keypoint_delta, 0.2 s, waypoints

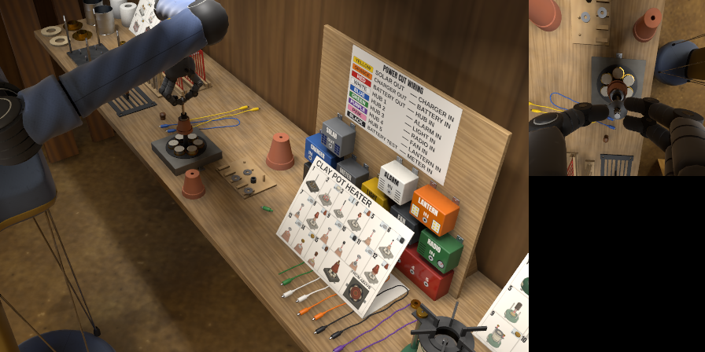R -278 1196 1902, 0 100 0, -82 0 -57, 20, tips 0 -23 159, 15 19 160, -15 20 160. Base. Camera 1439, 1 63 78, 100 -1 0

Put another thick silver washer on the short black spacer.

R501529500487499492513499510t500502499i500498499m500496498 B500500500
